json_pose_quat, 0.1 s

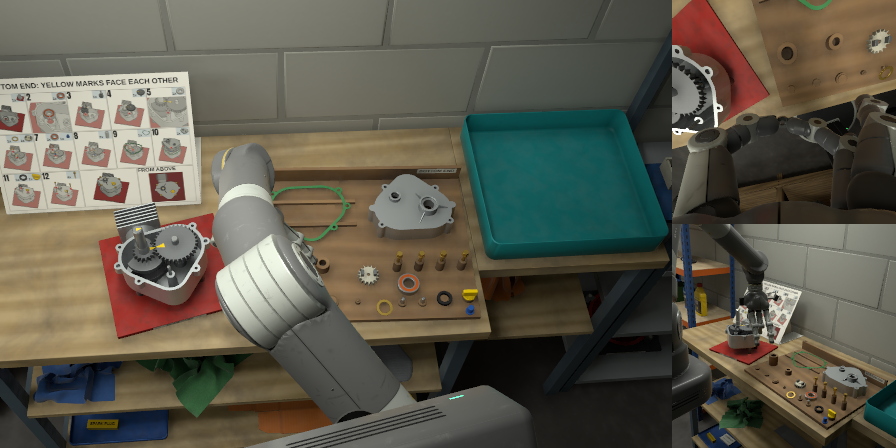R 580 179 178, 1 -3 -100, -45 -89 2, 9, tips 0 -19 158, 30 100 174, 0 14 160, -30 101 173. Base. Camera -160 240 1441, 52 -15 -84, -21 -98 4
{"arm": {"position": [0.580, 0.179, 0.178], "rotation": [0.011, 0.972, -0.233, 0.010], "gripper": 0.009, "thumb": [0.000, -0.019, 0.158], "index": [0.030, 0.100, 0.174], "middle": [0.000, 0.014, 0.160], "ring": [-0.030, 0.101, 0.173]}, "base": [0.000, 0.000, 0.000]}

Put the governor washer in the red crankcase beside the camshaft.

{"arm": {"position": [0.592, 0.238, 0.178], "rotation": [0.010, 0.985, -0.174, 0.013], "gripper": 0.000, "thumb": [0.000, -0.015, 0.156], "middle": [0.000, 0.009, 0.158], "ring": [-0.030, 0.101, 0.174]}}
